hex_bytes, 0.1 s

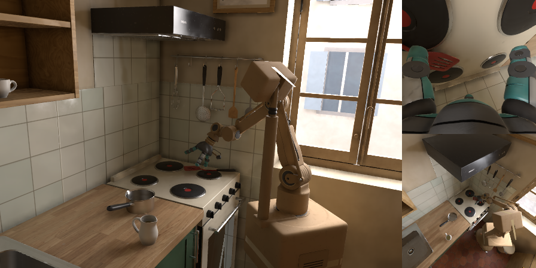R -1 606 1789, -54 83 -8, -69 -50 -52, 133, tips 0 -80 120, 70 40 120, -70 40 120. Camera 1628, 1 24 97, 100 -4 0

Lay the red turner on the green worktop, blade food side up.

8477A87F885684373C005800800800800800800800800800
